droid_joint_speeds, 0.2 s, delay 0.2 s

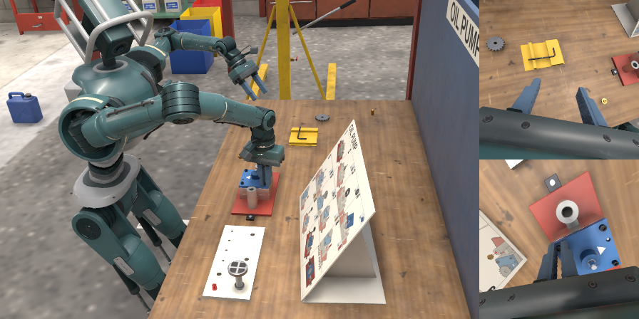R joints 114 15 -130 90 -62 59 164, 483 -76 934, 0 0 -100, -96 26 0, 8. L joints 89 99 -85 130 -92 53 7, 409 347 1034, 58 -27 -77, -43 -91 0, 59. Torso joints 399. Base. Camera 680 -1291 1743, -19 84 -51, 98 17 -8

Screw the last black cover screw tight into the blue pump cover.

[-0.15, 0.15, 0.30, 0.03, -0.31, 0.22, -2.03, 0.79, 0.00, 0.00, 0.00, 0.00, 0.00, 0.00, 0.00, 0.46, 0.000, 0.000, 0.000, 0.00]
